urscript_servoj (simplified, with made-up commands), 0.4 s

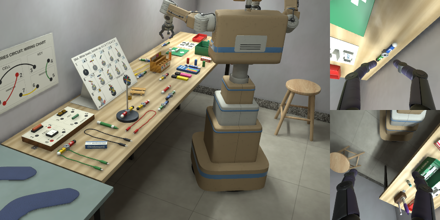R joints 141 15 -116 100 -70 44 81, 377 -162 244, 0 0 -100, 0 100 0, 126, tips 0 -74 146, 0 74 147. L joints 106 44 -119 68 -47 2 30, 604 435 81, 50 2 -86, -3 100 0, 38, tips 0 28 146, 0 -27 147. Torso joints 420. Base. Camera -2056 699 910, 87 -9 -49, -8 -100 3
right: servoj([2.4663, 0.2584, -2.0314, 1.7378, -1.2296, 0.7673, 1.4205])
right: rq_move(0)
right: set_thumb([0.000, -0.074, 0.146])
right: set_index([0.000, 0.074, 0.147])
left: servoj([1.8465, 0.7743, -2.0818, 1.1925, -0.8273, 0.0263, 0.5205])
left: rq_move(178)
left: set_thumb([0.000, 0.028, 0.146])
left: set_index([0.000, -0.027, 0.147])
set_torso([0.420])
set_base([0.000, 0.000, 0.0000])

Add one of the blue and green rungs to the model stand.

right: servoj([2.4669, 0.2591, -2.0302, 1.7395, -1.2297, 0.7676, 1.4216])
left: servoj([1.8014, 0.7449, -2.0776, 1.1375, -0.7928, 0.0216, 0.5251])
set_base([0.000, 0.000, -0.0003])
